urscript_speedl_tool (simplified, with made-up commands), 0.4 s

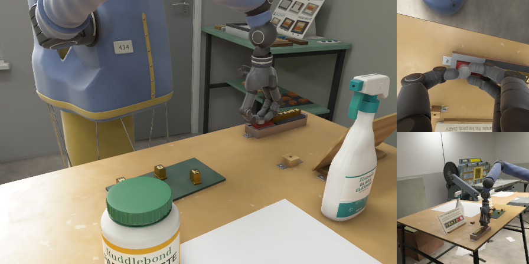R 201 409 1009, 7 100 5, 76 -9 65, 17, tips 0 -19 157, 15 21 161, -15 20 161. Base. Camera 456, 1 41 91, 100 -2 0

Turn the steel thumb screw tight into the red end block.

speedl(in_tool([0.004, 0.003, 0.000, -0.01, 0.00, 1.69]), a=5)
rq_move(252)
set_thumb([0.000, -0.001, 0.003])
set_index([0.000, 0.000, 0.000])
set_middle([0.000, -0.001, -0.004])
set_base([0.000, 0.000, 0.000])
